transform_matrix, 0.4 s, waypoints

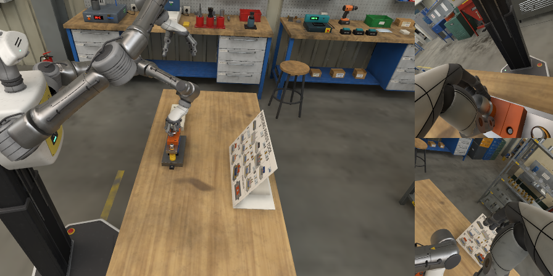R 659 129 572, 0 0 -100, 100 0 0, 104, tips 9 -10 133, 25 112 135, 7 113 135, -11 113 131. L 625 145 145, 0 1 -100, 82 57 0, 28, tips 15 -29 134, 26 -74 135, 6 -74 135, -11 -47 60. Base. Camera 495 -1002 1031, 20 75 -63, 97 -24 3
right matrix: 0.000 1.000 -0.003 0.659 1.000 0.000 -0.002 0.129 -0.002 -0.003 -1.000 0.572; gripper: 0.104; thumb: 0.009 -0.010 0.133; index: 0.025 0.112 0.135; middle: 0.007 0.113 0.135; ring: -0.011 0.113 0.131
left matrix: -0.568 0.823 -0.002 0.625 0.823 0.568 0.008 0.145 0.008 0.003 -1.000 0.145; gripper: 0.028; thumb: 0.015 -0.029 0.134; index: 0.026 -0.074 0.135; middle: 0.006 -0.074 0.135; ring: -0.011 -0.047 0.060
base: 0.000 0.000 0.000

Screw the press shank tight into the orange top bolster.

right matrix: 0.000 1.000 -0.001 0.659 1.000 0.000 -0.001 0.130 -0.001 -0.001 -1.000 0.573
left matrix: -0.996 0.091 -0.002 0.624 0.091 0.996 -0.001 0.147 0.002 -0.001 -1.000 0.145; gripper: 0.036; thumb: 0.014 -0.025 0.134; index: 0.026 -0.077 0.135; middle: 0.006 -0.078 0.135; ring: -0.011 -0.046 0.061
